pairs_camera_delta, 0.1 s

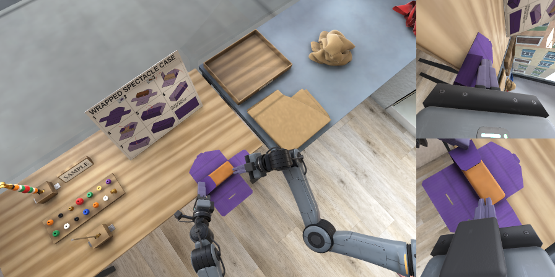R 121 134 1007, -66 28 70, -22 -96 17, 3. L -27 193 991, -3 -70 71, 21 -70 -68, 0. Base. Camera 1872, 0 -32 -95

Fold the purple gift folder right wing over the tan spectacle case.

R: position x=+22 y=-4 z=+2 rotation rx=+0.5 ry=-2.3 rz=+8.7 grip=-3 | L: position x=+0 y=+2 z=+4 rotation rx=-0.5 ry=-0.1 rz=-0.2 | base forward=+0 left=+0 turn_left=+0.0
